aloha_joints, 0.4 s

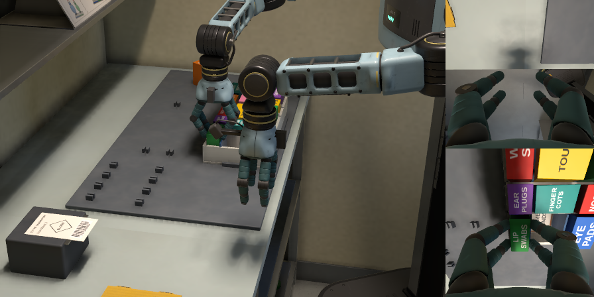R joints 75 29 -88 81 -102 84 82, 520 -122 81, -1 -1 -100, -87 49 0, 26, tips 19 -21 131, 19 22 131, -19 21 131, -19 -21 131. L joints 89 43 -98 76 -89 82 -87, 559 260 135, 0 0 -100, -51 -86 0, 49, tips 19 33 131, 19 -32 131, -19 -32 131, -19 32 131. Torso joints 682. Base. Camera 992 1365 810, -28 -85 -45, -95 31 0
[1.548, 0.747, -1.703, 1.334, -1.556, 1.423, -1.523, 0.44, 0.019, 0.033, 0.131, 0.019, -0.032, 0.131, -0.019, -0.032, 0.131, -0.019, 0.032, 0.131, 1.306, 0.505, -1.527, 1.418, -1.787, 1.461, 1.436, 0.23, 0.019, -0.021, 0.131, 0.019, 0.022, 0.131, -0.019, 0.021, 0.131, -0.019, -0.021, 0.131, 0.682, 0.000, 0.000, 0.000]

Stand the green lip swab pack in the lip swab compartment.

[1.548, 0.747, -1.703, 1.334, -1.556, 1.424, -1.523, 0.43, 0.019, 0.032, 0.131, 0.019, -0.033, 0.131, -0.019, -0.032, 0.131, -0.019, 0.032, 0.131, 1.317, 0.512, -1.521, 1.431, -1.779, 1.474, 1.440, 0.24, 0.019, -0.022, 0.131, 0.019, 0.023, 0.131, -0.019, 0.022, 0.131, -0.019, -0.022, 0.131, 0.682, 0.000, 0.000, 0.000]
